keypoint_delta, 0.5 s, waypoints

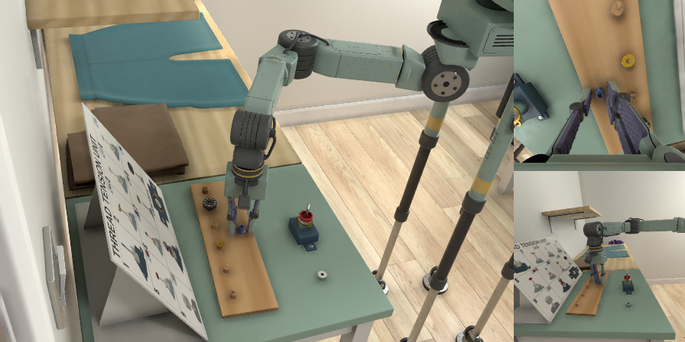R 43 850 864, 0 100 0, -100 0 5, 25. Camera 885, 6 63 77, 100 -9 0

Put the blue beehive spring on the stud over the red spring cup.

R500498500486500501514500499
